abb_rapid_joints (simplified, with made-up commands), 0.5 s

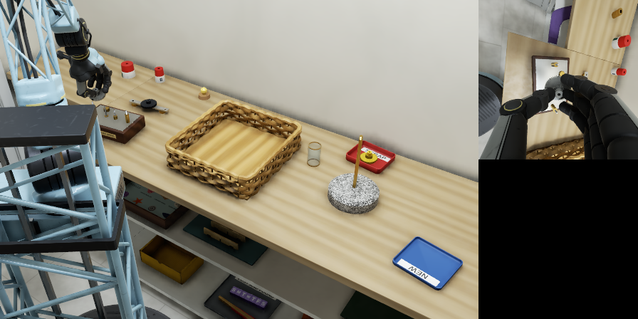R joints -19 14 -15 130 4 13 29, 639 41 983, 40 -1 -91, 81 -46 36, 11, tips 0 -17 175, 30 13 177, 0 17 178, -30 13 176. Torso joints 468. Base. Camera -990 -423 1887, 80 -1 -60, -3 -100 -2
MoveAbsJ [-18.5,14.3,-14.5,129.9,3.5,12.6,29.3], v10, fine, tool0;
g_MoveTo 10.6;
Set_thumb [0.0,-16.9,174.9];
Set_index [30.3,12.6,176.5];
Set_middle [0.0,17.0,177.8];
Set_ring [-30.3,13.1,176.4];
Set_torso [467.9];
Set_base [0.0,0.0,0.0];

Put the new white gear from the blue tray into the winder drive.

MoveAbsJ [-14.5,25.3,-12.8,115.0,5.2,35.0,27.1], v150, fine, tool0;
g_MoveTo 0.0;
Set_thumb [0.0,-12.1,173.2];
Set_index [30.3,12.9,176.6];
Set_middle [0.0,9.6,175.0];
Set_ring [-30.3,13.6,176.6];
Set_base [0.1,0.0,0.0];
